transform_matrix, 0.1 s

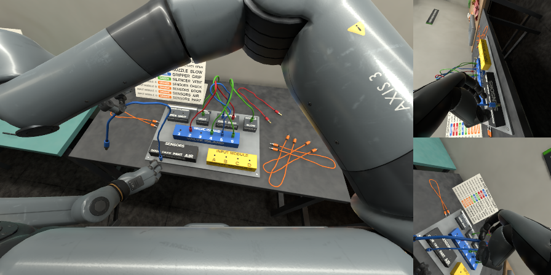R 430 217 393, 1 -35 -94, 100 2 0, 0, tips 17 35 108, 24 51 109, 6 45 63, -14 42 56. L 343 218 129, 66 18 -73, -33 94 -6, 24, tips 17 -27 123, 25 -67 124, 6 -67 124, -14 -67 121. Base. Head 0 57. Camera 120 1 716, 54 0 -84, 0 -100 0
right matrix: -0.014 1.000 0.008 0.430 0.938 0.015 -0.346 0.217 -0.346 0.002 -0.938 0.393; gripper: 0.000; thumb: 0.017 0.035 0.108; index: 0.024 0.051 0.109; middle: 0.006 0.045 0.063; ring: -0.014 0.042 0.056
left matrix: -0.679 -0.330 0.656 0.343 -0.280 0.942 0.185 0.218 -0.679 -0.058 -0.732 0.129; gripper: 0.024; thumb: 0.017 -0.027 0.123; index: 0.025 -0.067 0.124; middle: 0.006 -0.067 0.124; ring: -0.014 -0.067 0.121
base: 0.000 0.000 0.000
head: -0.001 0.999

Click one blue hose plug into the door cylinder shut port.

right matrix: -0.015 1.000 0.009 0.446 0.939 0.017 -0.344 0.214 -0.344 0.003 -0.939 0.393; thumb: 0.018 0.043 0.105; index: 0.024 0.045 0.105; ring: -0.013 0.042 0.056
left matrix: -0.679 -0.330 0.656 0.343 -0.279 0.942 0.185 0.218 -0.679 -0.058 -0.732 0.129; thumb: 0.017 -0.026 0.123; middle: 0.006 -0.068 0.124; ring: -0.015 -0.067 0.121
